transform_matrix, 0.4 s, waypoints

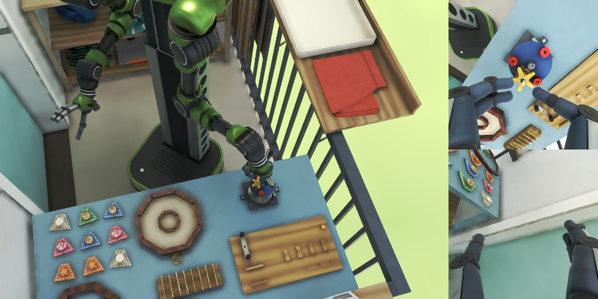R 391 -169 226, 99 7 -15, 16 -26 95, 126, tips 0 -75 146, 12 74 147, -12 74 147. L 178 556 167, 0 0 -100, 16 99 0, 27, tips 0 22 129, 12 -22 130, -12 -22 130. Base. Camera 811 724 1674, -40 -20 -89, -51 86 3
right matrix: -0.027 0.158 0.987 0.391 0.964 -0.256 0.067 -0.169 0.263 0.954 -0.145 0.226; gripper: 0.126; thumb: 0.000 -0.075 0.146; index: 0.012 0.074 0.147; middle: -0.012 0.074 0.147
left matrix: -0.988 0.156 -0.002 0.178 0.156 0.988 -0.002 0.556 0.001 -0.003 -1.000 0.167; gripper: 0.027; thumb: 0.000 0.022 0.129; index: 0.012 -0.022 0.130; middle: -0.012 -0.022 0.130
base: 0.000 0.000 0.000

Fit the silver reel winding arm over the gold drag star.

right matrix: -0.027 0.158 0.987 0.391 0.964 -0.256 0.067 -0.169 0.264 0.954 -0.145 0.226
left matrix: -0.997 0.079 -0.002 0.182 0.079 0.997 -0.004 0.558 0.001 -0.004 -1.000 0.181; gripper: 0.019; thumb: 0.000 0.015 0.126; index: 0.012 -0.016 0.129; middle: -0.012 -0.016 0.128
